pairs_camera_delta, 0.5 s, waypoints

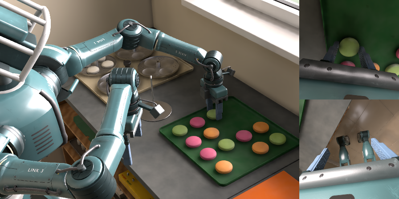R -45 125 1317, 9 83 56, -19 56 -80, 110. L 233 45 1770, 9 84 54, 41 46 -79, 53. Base. Camera 1824, -9 -83 -55

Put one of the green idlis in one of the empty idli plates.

L: position x=-43 y=-54 z=+6 grip=-2 | base forward=+0 left=+0 turn_left=+0.0
